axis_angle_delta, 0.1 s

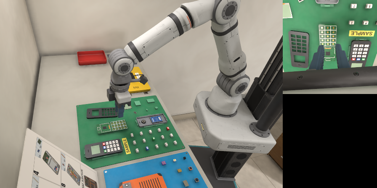R 571 201 95, 0 0 -100, -40 92 0, 23. Camera 533 767 645, -5 -78 -62, -100 -1 9

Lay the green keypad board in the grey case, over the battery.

position: 0.6 0.3 0.3; rotation: 0.00 -0.09 -1.00 5.2
